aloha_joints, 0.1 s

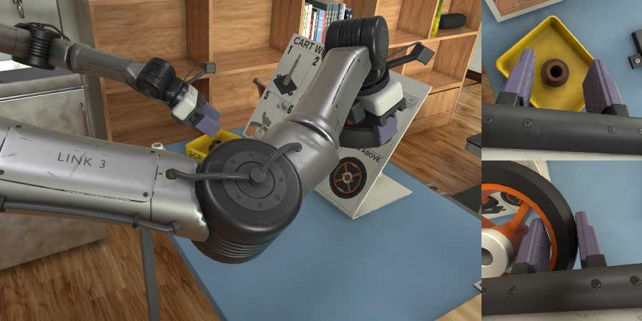R joints 71 29 -55 72 -130 84 32, 726 -247 233, 47 -1 -88, -1 -100 0, 31. L joints 55 42 -73 100 -145 44 39, 619 156 86, 67 -36 -64, -47 -88 0, 54. Torso joints 382. Base. Camera 187 -688 556, 45 73 -52, 86 -50 4
[0.965, 0.741, -1.273, 1.738, -2.525, 0.762, 0.679, 0.57, 1.246, 0.510, -0.962, 1.251, -2.269, 1.469, 0.562, 0.33, 0.382, 0.000, 0.000, 0.000]

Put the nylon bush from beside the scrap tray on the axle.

[0.913, 0.847, -1.253, 1.892, -2.548, 0.774, 0.699, 0.57, 1.246, 0.512, -0.956, 1.252, -2.263, 1.467, 0.563, 0.00, 0.382, 0.000, 0.000, 0.000]
